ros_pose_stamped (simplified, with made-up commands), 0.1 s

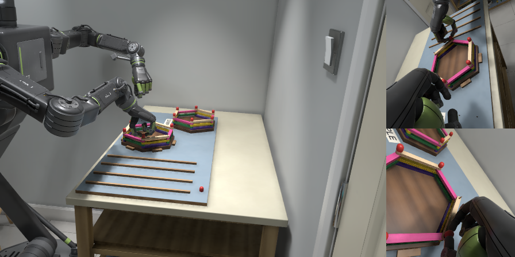R 462 82 68, 1 -3 -100, 86 51 -1, 2, tips 17 33 107, 19 57 109, 7 44 67, -10 42 60, -22 41 54. L 366 367 139, -1 -1 -100, -50 87 0, 8, tips 18 -31 106, 18 -64 108, 6 -43 74, -10 -40 66, -21 -39 59. Base. Camera 760 -1135 557, -9 94 -34, 99 11 5
right_pose: {position: {x: 0.4618, y: 0.0821, z: 0.0676}, orientation: {x: 0.496, y: 0.868, z: -0.009, w: 0.010}}
right_gripper: {position: 0.0023}
right_thumb: {thumb_x: 0.0175, thumb_y: 0.0334, thumb_z: 0.1068}
right_index: {index_x: 0.0185, index_y: 0.0573, index_z: 0.1089}
right_middle: {middle_x: 0.0065, middle_y: 0.0441, middle_z: 0.0674}
right_ring: {ring_x: -0.0099, ring_y: 0.0418, ring_z: 0.0605}
right_little: {little_x: -0.0217, little_y: 0.0407, little_z: 0.0542}
left_pose: {position: {x: 0.3660, y: 0.3669, z: 0.1391}, orientation: {x: 0.259, y: -0.966, z: 0.002, w: 0.004}}
left_gripper: {position: 0.0081}
left_thumb: {thumb_x: 0.0180, thumb_y: -0.0305, thumb_z: 0.1062}
left_index: {index_x: 0.0177, index_y: -0.0642, index_z: 0.1081}
left_middle: {middle_x: 0.0061, middle_y: -0.0431, middle_z: 0.0739}
left_ring: {ring_x: -0.0101, ring_y: -0.0401, ring_z: 0.0663}
left_little: {little_x: -0.0213, little_y: -0.0391, little_z: 0.0595}
base: {forward: 0.0000, left: 0.0000, turn_left: 0.000}

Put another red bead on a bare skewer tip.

right_pose: {position: {x: 0.4615, y: 0.0818, z: 0.0719}, orientation: {x: 0.496, y: 0.868, z: -0.009, w: 0.010}}
right_gripper: {position: 0.0074}
right_thumb: {thumb_x: 0.0175, thumb_y: 0.0289, thumb_z: 0.1067}
right_index: {index_x: 0.0175, index_y: 0.0614, index_z: 0.1088}
right_middle: {middle_x: 0.0065, middle_y: 0.0442, middle_z: 0.0670}
right_ring: {ring_x: -0.0099, ring_y: 0.0418, ring_z: 0.0606}
right_little: {little_x: -0.0209, little_y: 0.0406, little_z: 0.0535}
left_pose: {position: {x: 0.3660, y: 0.3670, z: 0.1391}, orientation: {x: 0.259, y: -0.966, z: 0.002, w: 0.004}}
left_gripper: {position: 0.0085}
left_thumb: {thumb_x: 0.0180, thumb_y: -0.0304, thumb_z: 0.1062}
left_index: {index_x: 0.0173, index_y: -0.0639, index_z: 0.1084}
left_middle: {middle_x: 0.0061, middle_y: -0.0431, middle_z: 0.0741}
left_ring: {ring_x: -0.0102, ring_y: -0.0402, ring_z: 0.0660}
left_little: {little_x: -0.0210, little_y: -0.0391, little_z: 0.0594}
